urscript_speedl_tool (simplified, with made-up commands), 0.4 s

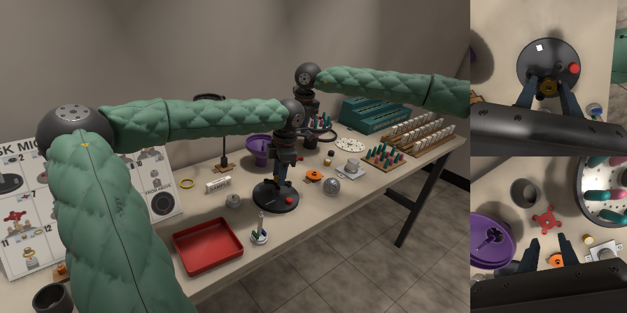R 252 464 919, 0 100 0, 93 0 37, 33. L 153 505 687, 0 100 -1, 14 0 -99, 40. Camera 587, 2 54 84, 100 -4 0

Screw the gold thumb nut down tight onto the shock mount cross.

right: speedl(in_tool([0.000, 0.000, 0.000, 0.00, 0.00, 0.00]), a=5)
right: rq_move(177)
left: speedl(in_tool([-0.001, 0.000, -0.001, 0.00, 0.01, -2.06]), a=5)
left: rq_move(163)
